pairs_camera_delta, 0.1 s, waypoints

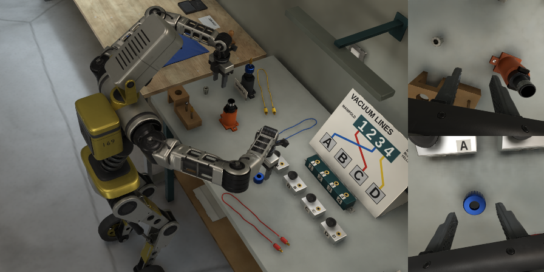R 221 137 1844, -5 66 75, 61 61 -50, 62. L 67 -236 2031, -3 66 75, 60 61 -51, 46. Base. Camera 1530, 4 -66 -75

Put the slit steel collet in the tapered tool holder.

R: position x=+0 y=+0 z=+0 rotation rx=+0.0 ry=+0.2 rz=+0.1 | L: position x=-32 y=-21 z=+57 rotation rx=+0.0 ry=+0.0 rz=+0.3 | base forward=-1 left=+0 turn_left=+0.0
